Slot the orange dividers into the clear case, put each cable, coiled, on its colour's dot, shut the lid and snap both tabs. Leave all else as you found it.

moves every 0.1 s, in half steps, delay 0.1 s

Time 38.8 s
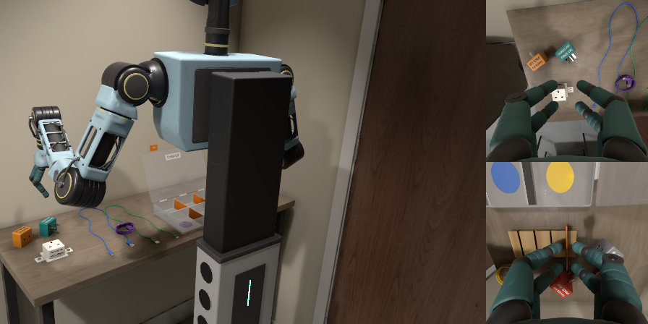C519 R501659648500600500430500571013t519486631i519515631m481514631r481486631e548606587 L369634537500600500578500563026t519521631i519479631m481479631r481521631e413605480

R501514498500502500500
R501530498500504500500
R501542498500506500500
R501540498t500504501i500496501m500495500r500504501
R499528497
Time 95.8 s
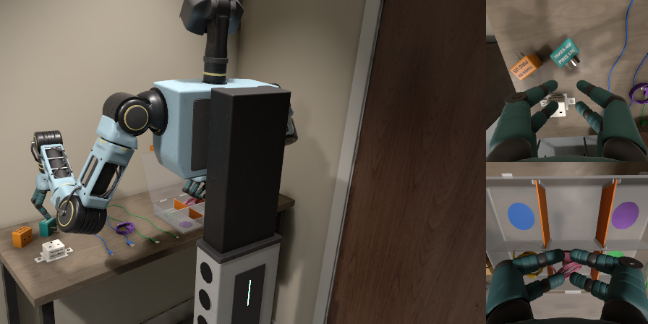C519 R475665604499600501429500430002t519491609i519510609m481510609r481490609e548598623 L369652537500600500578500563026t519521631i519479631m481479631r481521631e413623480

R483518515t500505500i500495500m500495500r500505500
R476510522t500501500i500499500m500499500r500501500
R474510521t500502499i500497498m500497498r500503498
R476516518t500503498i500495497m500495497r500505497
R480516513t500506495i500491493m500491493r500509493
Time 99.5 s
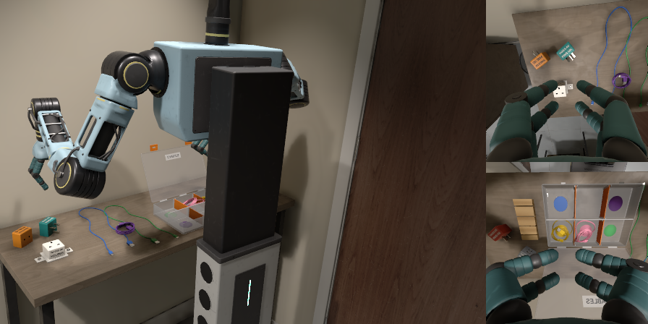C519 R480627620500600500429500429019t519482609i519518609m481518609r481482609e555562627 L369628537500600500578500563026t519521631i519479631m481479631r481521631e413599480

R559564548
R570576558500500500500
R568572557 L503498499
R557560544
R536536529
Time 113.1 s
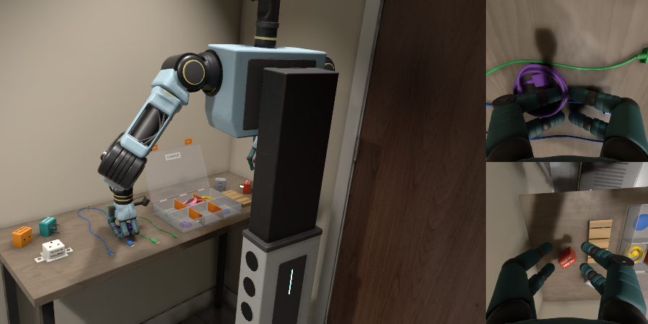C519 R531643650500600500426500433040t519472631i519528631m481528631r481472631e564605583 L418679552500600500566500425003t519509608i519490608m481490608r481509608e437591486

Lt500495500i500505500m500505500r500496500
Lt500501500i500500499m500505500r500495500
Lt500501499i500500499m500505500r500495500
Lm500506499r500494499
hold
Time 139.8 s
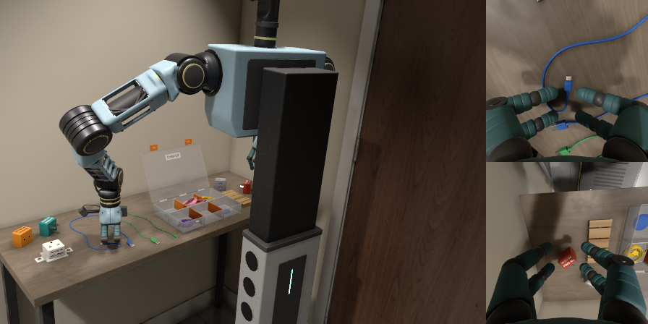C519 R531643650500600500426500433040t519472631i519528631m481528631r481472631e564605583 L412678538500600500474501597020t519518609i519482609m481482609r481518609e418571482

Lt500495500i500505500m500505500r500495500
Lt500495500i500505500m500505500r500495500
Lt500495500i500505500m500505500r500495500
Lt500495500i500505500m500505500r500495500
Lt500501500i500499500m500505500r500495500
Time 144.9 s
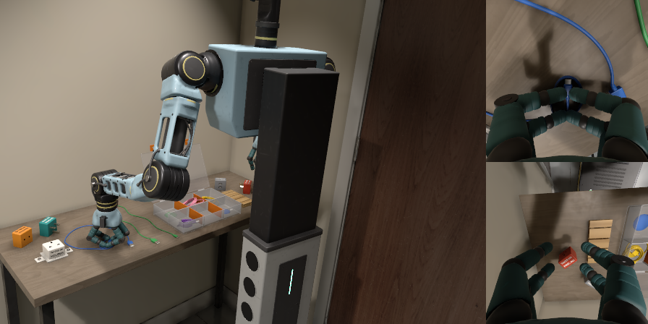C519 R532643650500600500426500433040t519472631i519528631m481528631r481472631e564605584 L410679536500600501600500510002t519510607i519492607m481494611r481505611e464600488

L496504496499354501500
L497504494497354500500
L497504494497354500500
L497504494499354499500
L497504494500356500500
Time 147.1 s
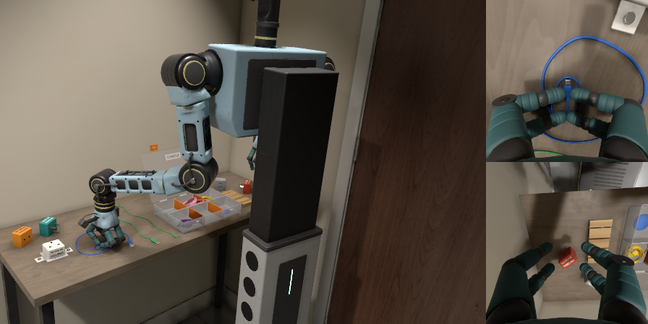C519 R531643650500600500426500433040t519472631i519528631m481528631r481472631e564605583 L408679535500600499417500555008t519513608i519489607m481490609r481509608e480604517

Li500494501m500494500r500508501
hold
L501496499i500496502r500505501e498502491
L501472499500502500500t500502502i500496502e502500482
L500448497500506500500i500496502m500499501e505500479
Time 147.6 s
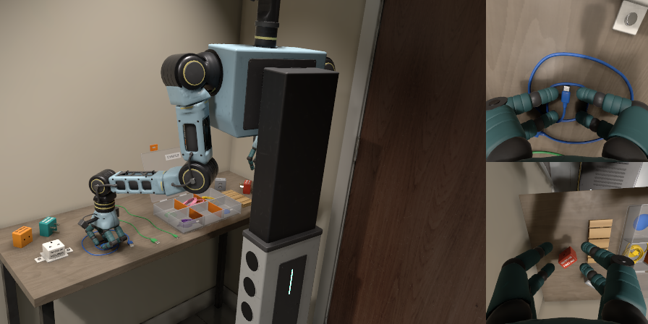C519 R531643650500600500426500433040t519472631i519528631m481528631r481472631e564605584 L408679535500600500416500555022t519519609i519481608m481480609r481521609e480604516

L500450497500520500500t500500501i500499501m500500501r500499500e503500476
L501468499501540499500t500499499i500501500m500501500r500497500
R501500499 L501488499501562499500i500502499
L500494500500580500500
L501498499500600500500
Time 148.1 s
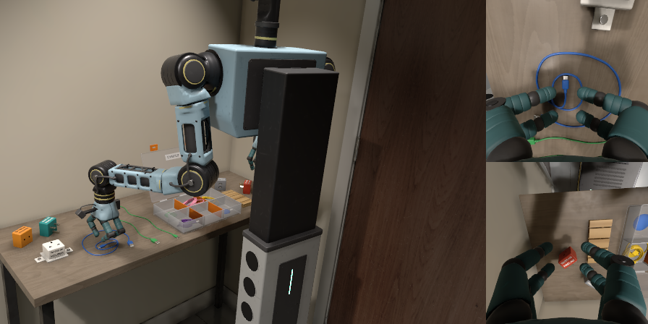C519 R531643650500600500426500433040t519472631i519528631m481528631r481472631e564605584 L408672535500600500428500570024t519519609i519480610m481481609r481520609e480604512

L501498499500616500500e467494428
L500498497500630500500
L502498496501638499500
L503496497501642499500
L501496499501642499500e439476420
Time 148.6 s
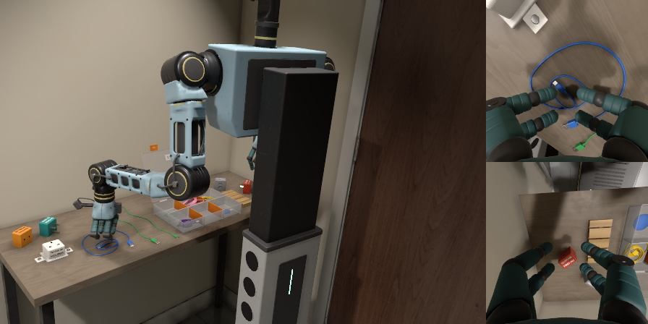C519 R531643650500600500426500433040t519472631i519528631m481528631r481472631e564605584 L408671535499600499503501600023t519519609i519481609m481481609r481519609e474603498

L501496499501644499500
L501496499500644500500
L501496499500644500500
L501496499501644499500
L500496500500644497500
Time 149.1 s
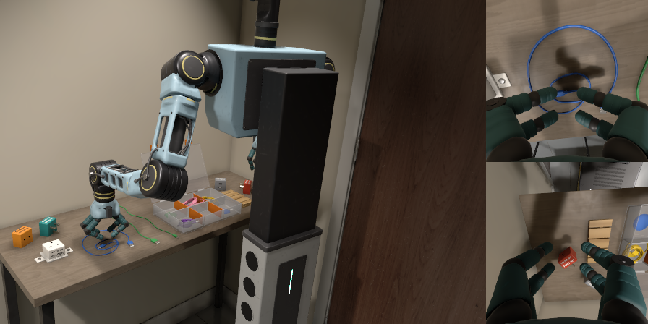C519 R531643650500600500426500433040t519472631i519528631m481528631r481472631e564605584 L408671535499600499592501538023t519519609i519481609m481481609r481519609e458595480

L501496499500644497500
L501496499500644500500
L501496499501644499500
L500496500501644499500
L500496500499644499500
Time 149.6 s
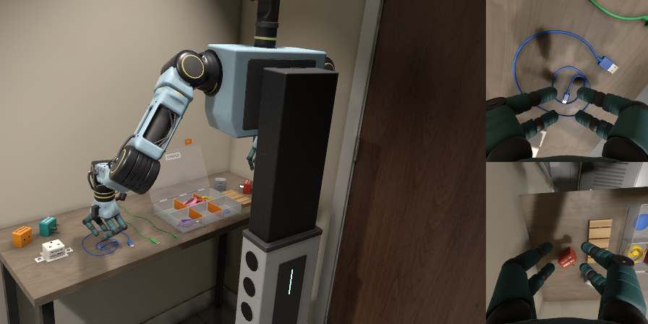C519 R531643650500600500426500433040t519472631i519528631m481528631r481472631e564605584 L408670535499600500585500448023t519519609i519481609m481481609r481519609e445588474

L500496500500644500500
L501496499500644500500
L501496499500644497500
L501496499499644499500
L501496499499644499500
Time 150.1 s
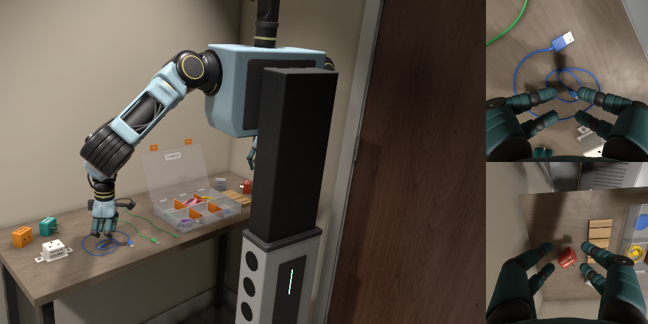C519 R531643650500600500426500433040t519472631i519528631m481528631r481472631e564605584 L408670535499600500487500401023t519519609i519481609m481481609r481519609e429575473

L501496499500644500500
L501496499501646499500
L501494499500644500500
L501494499499642499500
L501494499500638500500
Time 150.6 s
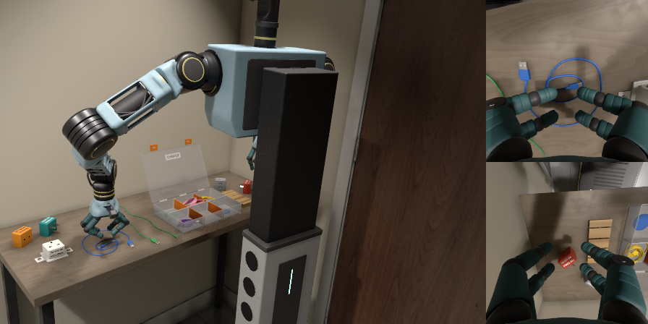C519 R531643650500600500426500433040t519472631i519528631m481528631r481472631e564605584 L408669535500600500412500452023t519519609i519481609m481481609r481519609e422569475

L501496499500628500500
L501496499500616500500
L503496500500598500500
L503496500500580500500
L503498500500560500500
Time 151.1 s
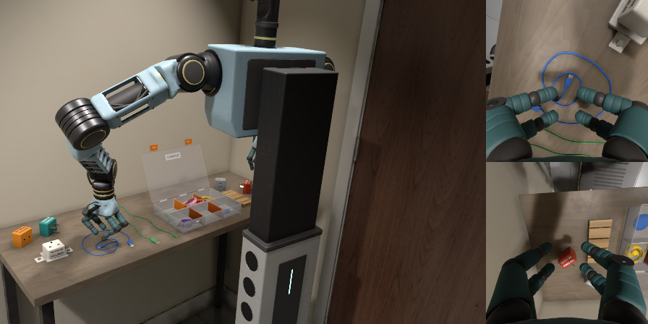C519 R531643650500600500426500433040t519472631i519528631m481528631r481472631e564605583 L408669535500600500411500545023t519519609i519481609m481481609r481519609e417564477

L503498500500544500500
hold
L501498499500512500500
hold
hold
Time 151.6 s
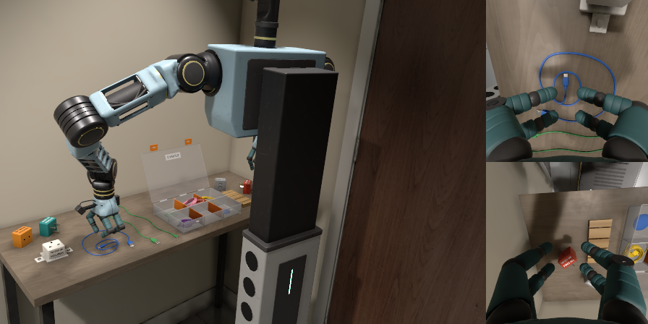C519 R531643650500600500426500433040t519472631i519528631m481528631r481472631e564605583 L408668535500600500425500566023t519519609i519481609m481481609r481519609e416563478

hold
L506518503500492500500
L507538507500486500500
L508546509500486500500
L505542506500490500500
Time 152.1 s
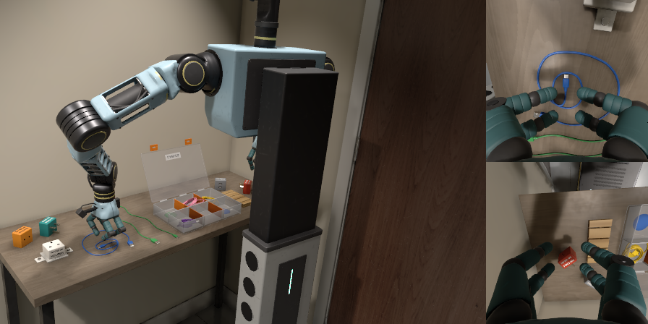C519 R531643650500600500426500433040t519472631i519528631m481528631r481472631e564605583 L409673536500600500421500562023t519519609i519481609m481481609r481519609e418568479

L506536503
L506532500t500495500i500505500m500505500r500495500
L504522499
Lt500495500i500505500m500505500r500495500
Lt500495500i500505500m500505500r500495500
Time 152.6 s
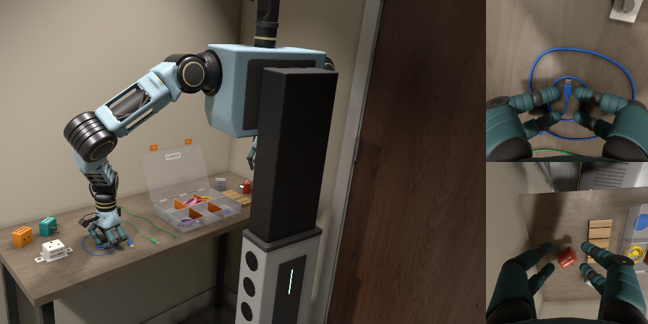C519 R531643650500600500426500433040t519472631i519528631m481528631r481472631e564605583 L409679536501600500420501560015t519515609i519484609m481485609r481515609e420573481

L500502500t500495500r500495500
Lt500495500i500504501m500505501r500495500
Lt500495500i500504501m500505501r500495500
Lt500501500i500500501m500505500r500495500
Lm500505500r500495500
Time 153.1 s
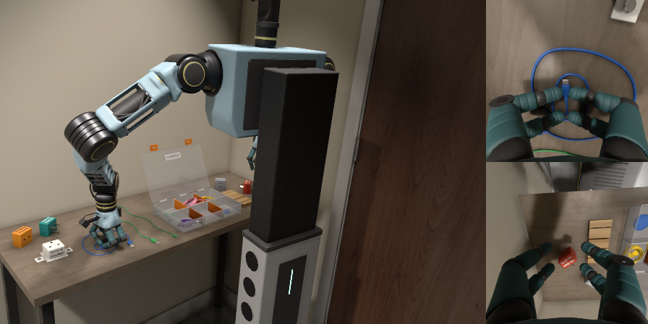C519 R531643650500600500426500433040t519472631i519528631m481528631r481472631e564605584 L410679536500600500420500560006t519509610i519488609m481491609r481508609e420573481

Lm500505500r500495500
Lm500505500r500495500
Lm500506499r500494499
Lm500506499
hold
Lt500498499i500504498m500505496r500495496
Lt500495500i500505500m500506498r500495498
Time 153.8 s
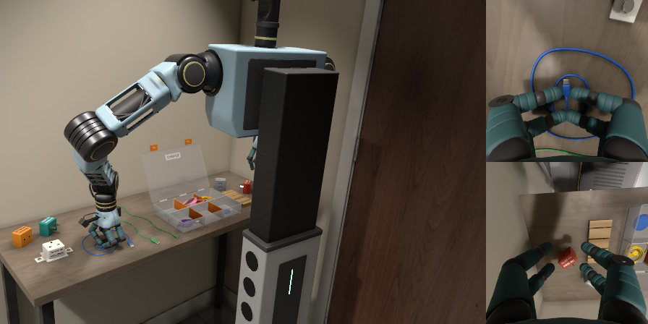C519 R531643650500600500426500433040t519472631i519528631m481528631r481472631e564605584 L409679536500600500420500560008t519511609i519487609m481494611r481505611e420573481

Li500505500
Lt500499499i500502499m500505497r500495497
L501504499500498500500t500498498i500505497m500508495r500492495
L500504500500488500500e510510499
L500504500500476500500
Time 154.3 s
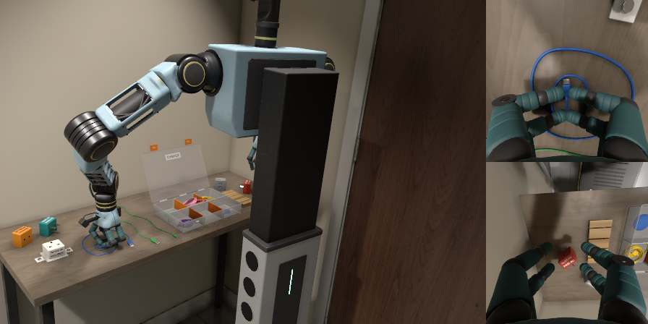C519 R531643650500600500426500433040t519472631i519528631m481528631r481472631e564605584 L409679536500600500420500560003t519509609i519490609m481494611r481505611e420573481

L500504500499458501500
L501504499500442500500
L503506497500424500500
L502506496500408500500t500497499i500504498m500509493r500491493
L502506496500390500500
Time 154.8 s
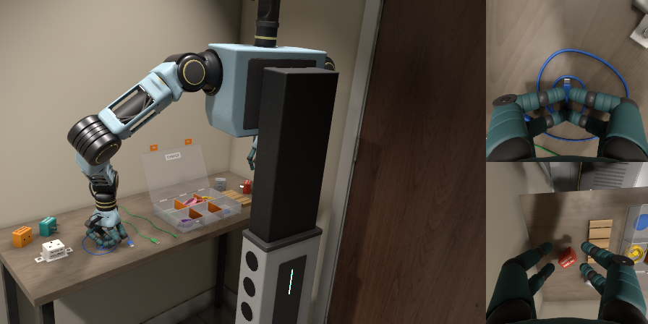C519 R531643650500600500426500433040t519472631i519528631m481528631r481472631e564605583 L409679537500600500402500520002t519509608i519491608m481494611r481505611e423575480

L503506497501376499500t500496498i500506497m500511492r500490492
L503506497501366499500
L503506497500360500500t500495498i500507496m500512491r500489491e543532488
L502506496500358500500
L503506497501358501500t500495497i500508495m500513490r500487490
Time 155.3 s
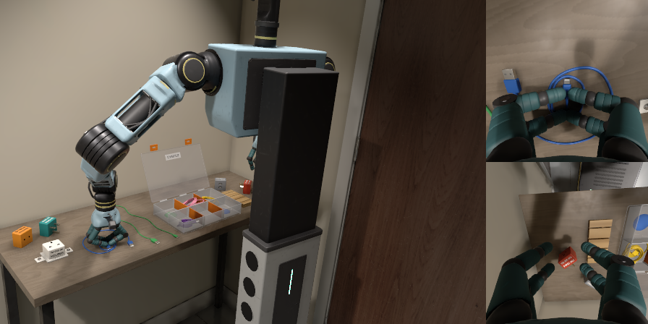C519 R531643650500600500426500433040t519472631i519528631m481528631r481472631e564605583 L409679536501600499426500433002t519508608i519491608m481494611r481505611e430580478

L503506497501358501500
L503506497500358503500
L503506497499358501500e565544503
L501506499499358501500
L501504499500358500500
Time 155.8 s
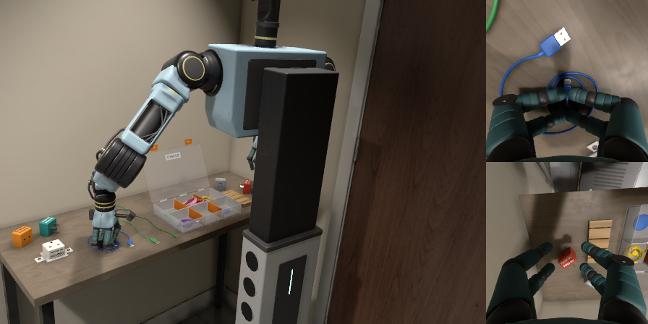C519 R531643650500600500426500433040t519472631i519528631m481528631r481472631e564605583 L409679536501600500507500400002t519509607i519491607m481494611r481505611e438586477

L500504500500358503500
L500504497500358503500
L500504497499358501500
L499506499499358501500
L499506499499358501500
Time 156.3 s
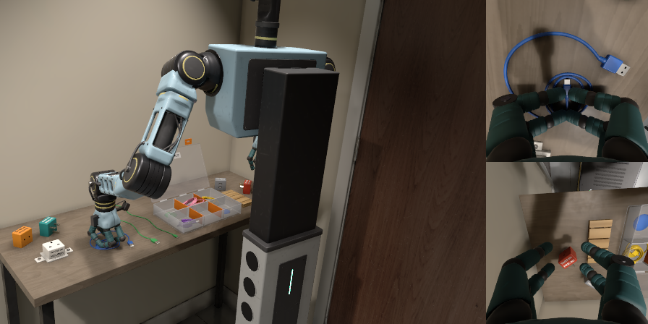C519 R532643650500600500426500433040t519472631i519528631m481528631r481472631e564605584 L409679536501600500592500462002t519509608i519491607m481494611r481505611e455596482

L499504499499358501500
L499504499499358501500
L499504499499358501500
L499504499497358500500
L499504496497358500500
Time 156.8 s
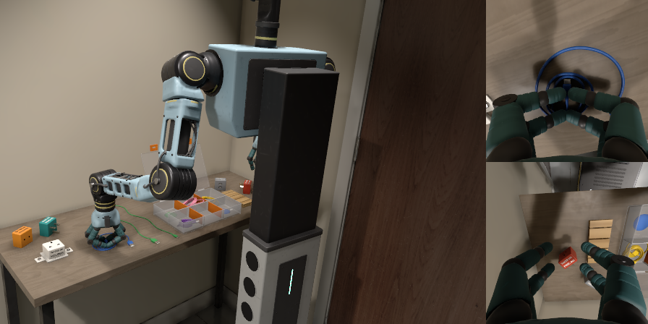C519 R532643650500600500426500433040t519472631i519528631m481528631r481472631e564605584 L409679536500600501581500558002t519509608i519491607m481494611r481505611e469602494

L499504496499358499500
L500506494497358500500
L500506494497358500500
L500506494497360500500
L500506494499364499500e521500559
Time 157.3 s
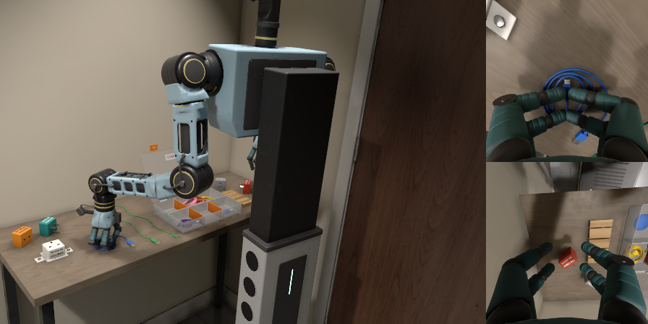C519 R532643651500600500426500433040t519472631i519528631m481528631r481472631e564605584 L408679536500600500504500600002t519509608i519491607m481494611r481505611e477604507

L502506496499376499500e513498542
L502506493499390499500e505498523
L502506493499406499500e504498513
L502506493500422500500e500500506
L502506496500440500500
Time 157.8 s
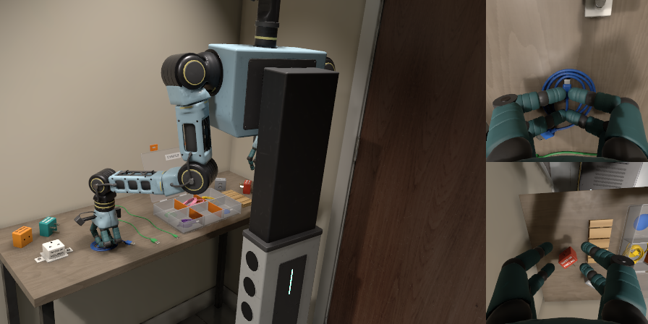C519 R532643651500600500426500433040t519472631i519528631m481528631r481472631e564605583 L408679536500600500430500572002t519509607i519491607m481494611r481504611e480604516

L502506496500458500500
L502506496500474497500
hold
hold
hold
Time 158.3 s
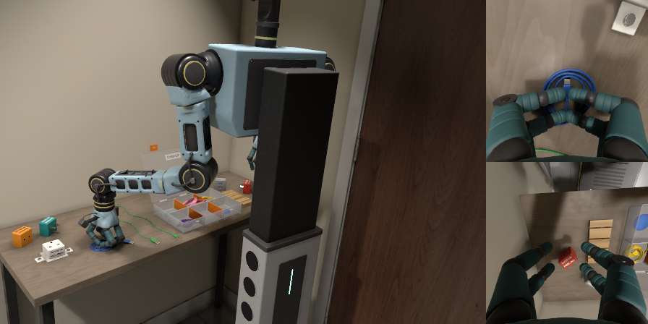C519 R532643651500600500426500433040t519472631i519528631m481528631r481472631e564605583 L408679536500600500415500553002t519509607i519491607m481494611r481504611e480604518

Lr500488490
Lt500498499i500504497m500507493r500494493
Lt500505500i500496500m500496496r500505496
Lt500510502i500490502m500488498r500513498
L502504496t500510502i500489502m500488499r500514499
Lt500508502i500491502m500490501r500512501
Lt500504501m500493501r500509501
Lt500503501i500495501m500494501r500507501
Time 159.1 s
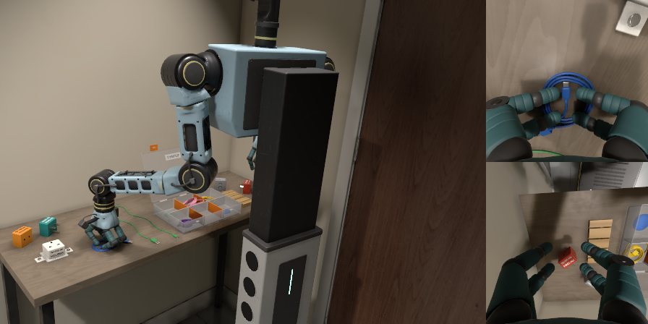C519 R531643650500600500426500433040t519472631i519528631m481528631r481472631e564605584 L408679535501600500415501552019t519518608i519483608m481484608r481516608e480604518

L500496497i500496502m500494501r500506502e500500492
L500472497i500496502r500506502e505500482
L500448497501506501500t500508501i500490502m500488502r500512502e508500479
L500446497501520501500t500507502i500492502m500491502r500508502e505500476
L501460499500538500500t500505501i500496501m500496501r500503501e499500472
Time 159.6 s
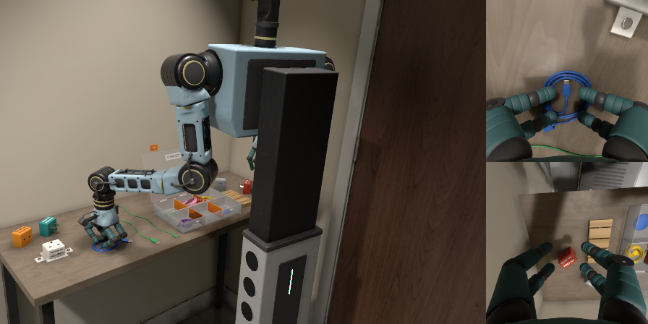C519 R531643650500600500426500433040t519472631i519528631m481528631r481472631e564605583 L408674535500600500416500554032t519524609i519476610m481475609r481525609e481604515

L500476497500558500500t500501500
L497482497500576500500
L496480496500596500500
L497478497500612500500e470496428
L499476496500624500500e460490417
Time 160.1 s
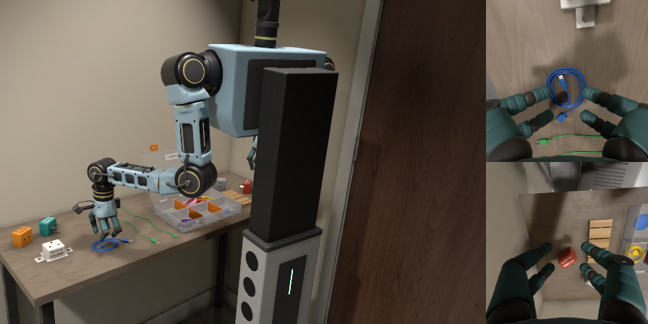C519 R531643650500600500426500433040t519472631i519528631m481528631r481472631e564605584 L408669535500600500452500587036t519526610i519474611m481474610r481526610e478604505

L500474494501634499500
L499472493501638499500
L497472494501640499500
L497472494501640499500
L499472496501642499500e432462422
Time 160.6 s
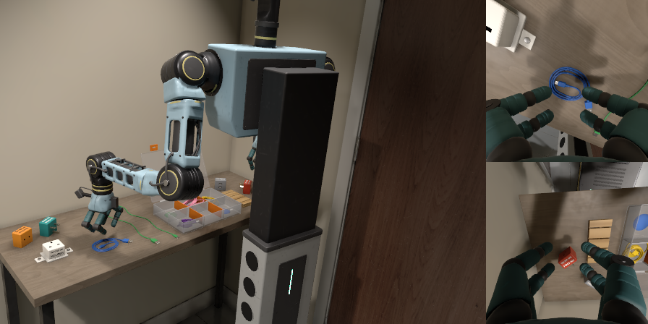C519 R531643650500600500426500433040t519472631i519528631m481528631r481472631e564605584 L407664534499600500536501593036t519526610i519474611m481474610r481526610e470601491

L499470496500642500500e427456426
L497472494500640500500e424450431
L496472496501638499500
L496472496500634497500
L497474497501624499500
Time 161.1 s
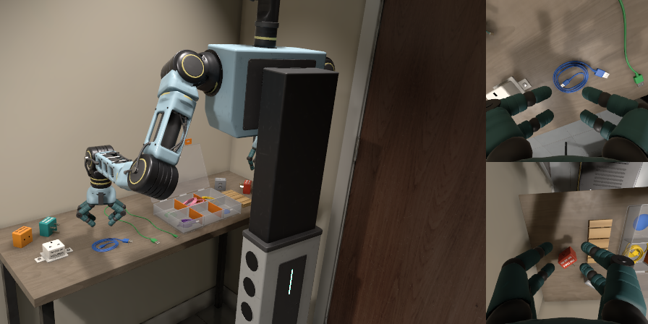C519 R531643650500600500426500433040t519472631i519528631m481528631r481472631e564605584 L407658533499600499598501518036t519526610i519474611m481474610r481526610e456592476

L500478497500610500500
L500480497500592500500
L500484497500576500500
L500486497500558497500
L500490497501542499500
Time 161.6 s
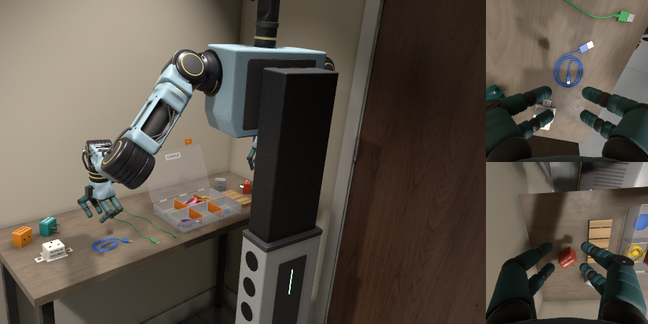C519 R531643650500600500426500433040t519472631i519528631m481528631r481472631e564605584 L406654533499600500580500440036t519526610i519474611m481474610r481526610e443581468

L500494500
L500496500500510500500
hold
hold
hold
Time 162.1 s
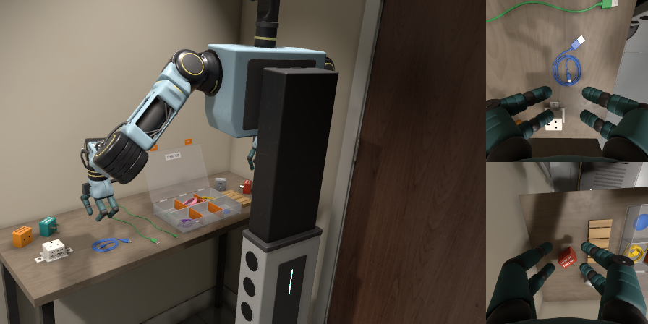C519 R531643650500600500426500433040t519472631i519528631m481528631r481472631e564605584 L406653533500600500571500429036t519526610i519474611m481474610r481526610e441579468

L507530505500490500500t500496499i500503498m500504499r500496499
L514562509500480500500
L518592514500470500500t500496499i500504499
L519602518501466501500t500496500i500505500m500505500r500495500
L516594515501470501500t500499499i500501499m500501499r500499499
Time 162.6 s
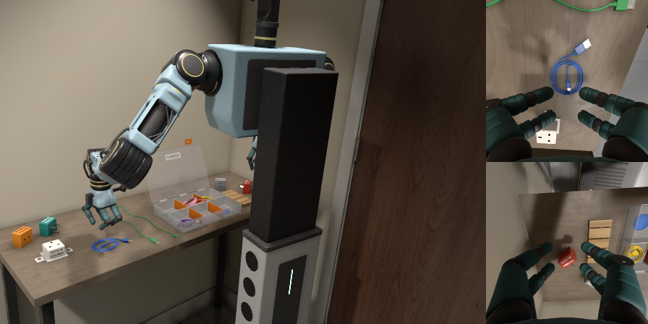C519 R531643650500600500426500433040t519472631i519528631m481528631r481472631e564605584 L407663534501600500579499438029t519522609i519477609m481478609r481522609e443584471

L515580511501478501500t500497499i500504498m500505498r500495498
L510562505t500499500i500502499m500502499r500498499
L507548502501494501500t500497499i500505498m500505498r500495498
L503530500t500496501i500504501m500504501r500496501
Lt500496501i500504501m500504501r500496501
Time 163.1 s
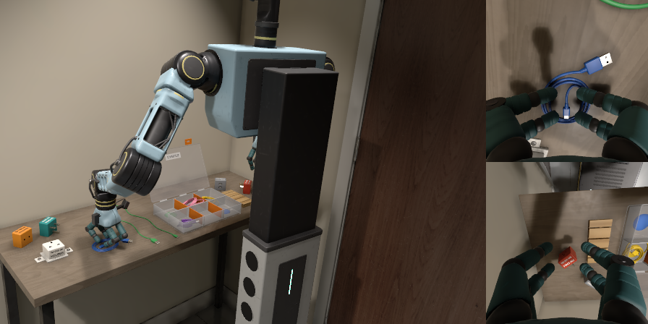C519 R531643650500600500426500433040t519472631i519528631m481528631r481472631e564605584 L409679536500600500586500449019t519517608i519482608m481483608r481517608e448592478

Lt500496501i500503501m500504501r500496501
L500502500499500501500t500502501i500504501m500504501r500496501
Li500504501m500505501r500495501
Li500504501m500505500r500495500
L501504499i500504501m500505500r500495500
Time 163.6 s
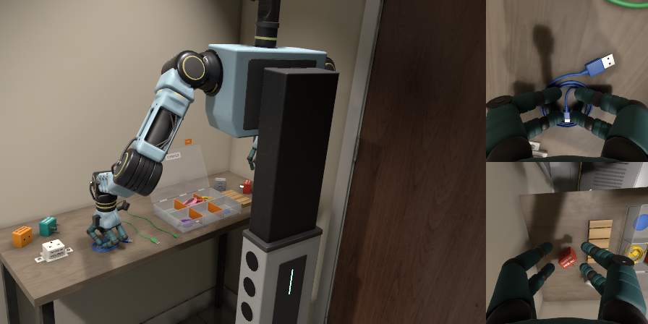C519 R531643650500600500426500433040t519472631i519528631m481528631r481472631e564605583 L409679536500600500586500449014t519517608i519487608m481489609r481511610e448592478

Li500504501m500500499r500500499
Li500504501
Li500504501
Li500504501
Li500504501
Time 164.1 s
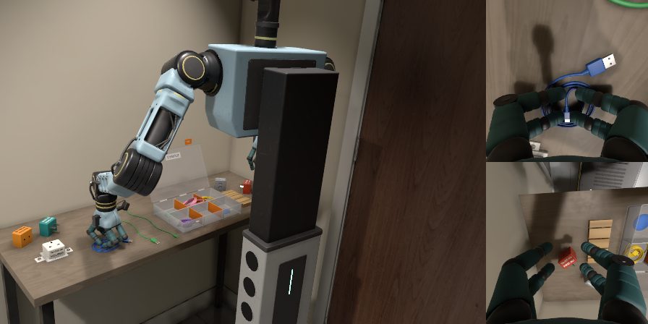C519 R531643650500600500426500433040t519472631i519528631m481528631r481472631e564605584 L409679536500600500586500449009t519517608i519492608m481489609r481511609e448592479

Li500504501
Li500504501
Li500504501
Lt500499500i500501499m500502499r500498499
Lt500498500i500502498m500504498r500496498
Lt500498499
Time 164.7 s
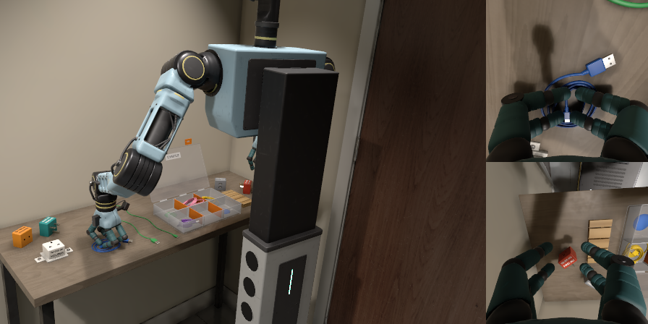C519 R531643650500600500426500433040t519472631i519528631m481528631r481472631e564605584 L409679536500600500586500449004t519516608i519497608m481489608r481511608e448592479

Lr500496498
L501502499500498500500
L501502499500488500500
L501502499500474500500
L501502499500456500500
